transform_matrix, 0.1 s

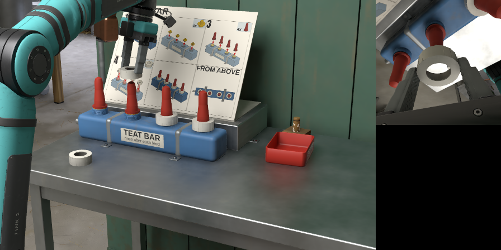R 701 138 210, -23 8 -97, -33 -94 0, 55. Camera -518 -839 583, 79 52 -32, 55 -84 -1
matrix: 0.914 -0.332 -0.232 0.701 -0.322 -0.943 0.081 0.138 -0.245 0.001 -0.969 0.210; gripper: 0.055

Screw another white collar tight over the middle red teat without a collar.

matrix: 0.914 -0.332 -0.231 0.700 -0.322 -0.943 0.081 0.138 -0.245 0.001 -0.969 0.191; gripper: 0.047
